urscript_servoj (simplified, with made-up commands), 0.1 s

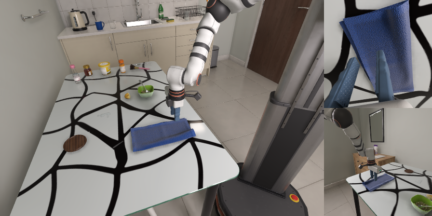R joints -45 59 88 60 -44 44, 165 -483 75, 0 0 -100, 71 70 0, 39. Torso joints 928. Camera 692 -250 553, -70 -40 -59, -47 88 -5
servoj([-0.7853, 1.0332, 1.5413, 1.0501, -0.7675, 0.7648])
rq_move(153)
set_torso([0.928])

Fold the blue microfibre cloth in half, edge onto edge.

servoj([-0.9361, 0.9970, 1.5989, 0.9610, -0.6469, 0.8499])
rq_move(166)
